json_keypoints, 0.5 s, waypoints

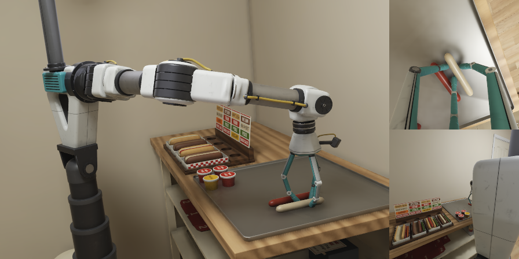R 305 -737 20, 0 0 -100, -100 -1 0, 33, tips 0 -22 200, 20 12 199, -20 11 199. Base. Camera -625 -1296 504, 67 71 -23, 71 -70 -10
{"arm": {"points": [305.5, -736.3, 140.4, 331.9, -736.4, 20.4, 279.0, -737.1, 20.4], "thumb": [0.0, -22.5, 199.6], "index": [20.0, 11.5, 199.4], "middle": [-19.9, 11.4, 199.3]}, "base": [0.0, 0.0, 0.000]}

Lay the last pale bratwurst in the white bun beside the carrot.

{"arm": {"points": [304.9, -736.0, 155.8, 318.3, -736.4, 35.9, 291.7, -736.8, 35.8], "thumb": [0.0, -11.8, 197.1], "index": [6.3, 2.9, 195.5], "middle": [-8.2, 4.7, 196.4]}, "base": [0.0, 0.8, 0.000]}
